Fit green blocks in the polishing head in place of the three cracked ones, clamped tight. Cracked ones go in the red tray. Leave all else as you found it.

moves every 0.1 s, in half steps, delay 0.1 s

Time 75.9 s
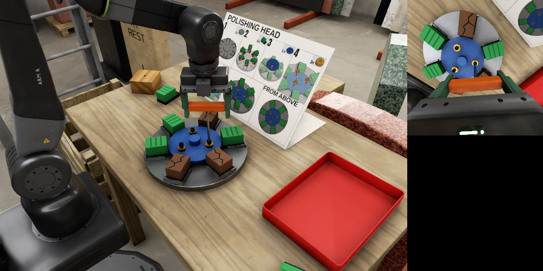C540 R495623416500600500600500502095e422514387

R498502499500382500500
R498502499500380500500
R500502500500380500500
R500502500500382500500
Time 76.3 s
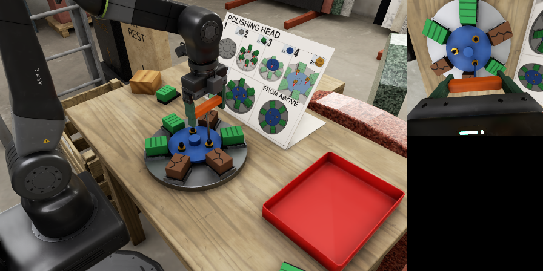C540 R495622416500600500562500578095e422514387

R500502500500382500500
R500502500500380500500
R500502500500380500500
R500502500500382500500
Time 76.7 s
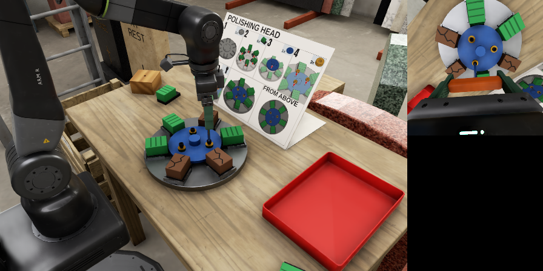C540 R495622416500600500479500598095e422514387

R499502502500382500500
R499502502500380500500
R500502500502380501500
R500502500502380501500
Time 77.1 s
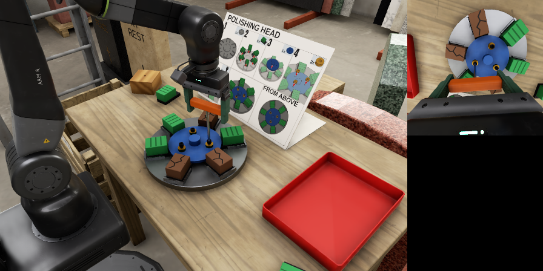C540 R495622416500600500407500536095e423514387

R499502502502382501500
R499502502501382498500
R497502500501380498500
R497502500502380501500
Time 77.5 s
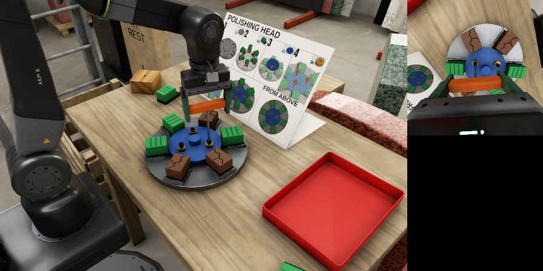C540 R495622416500600500408500460095e423514387

R499502502502380501500
R499502502502382501500
R497502500500382500500
R497502500500380500500
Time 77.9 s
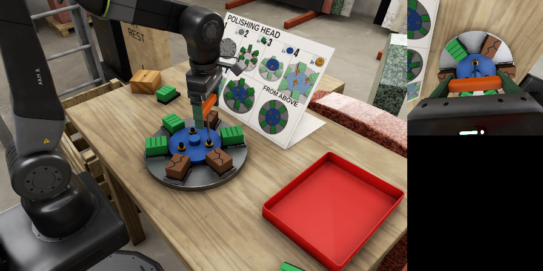C540 R495622416500600500472500404095e423514387

R497500500502388501500
R497492500502430501500
R497486500500482500500
R497482500500544500500
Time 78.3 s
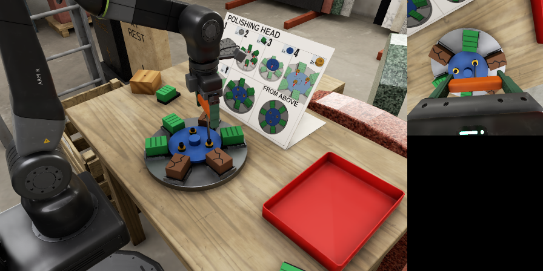C540 R495621416500600500535500406095e422514387

R500486500502590501500
R500492500500610500500
R500496500500614500500
R498498499500614500500
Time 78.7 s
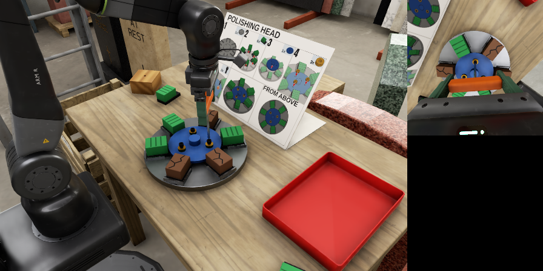C540 R495619416500600500470500405095e421514386

R498500499500614500500
R498500499500614500500
R498498499500614500500
R498498499500614500500
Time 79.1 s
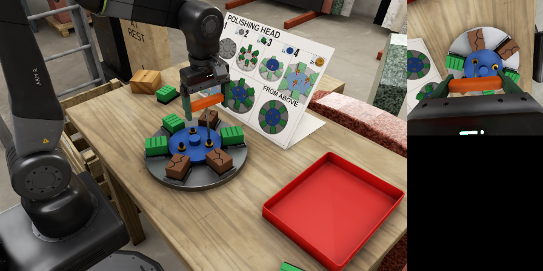C540 R495619416500600501404500471095e421514386

R498498499499614502500
R500500500499614502500
R500500500500614500500
R497498500500614500500
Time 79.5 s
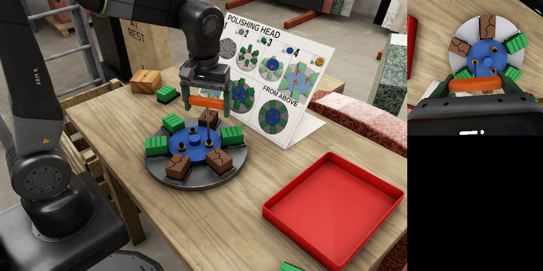C540 R495619416500600500410500544095e421514386

R497498500500614500500
R500498500500614500500
R498500499500614500500
R498500499500614500500
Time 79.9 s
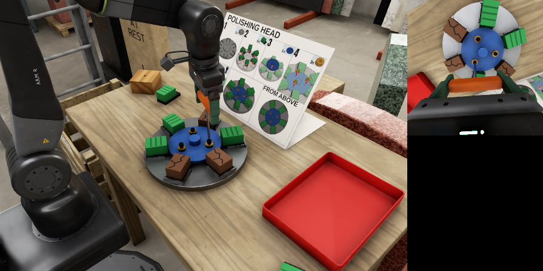C540 R495619416500600500475500597095e421514386

R498498499500614500500
R498498499500614500500
R497498500500614500500
R499498502500614500500
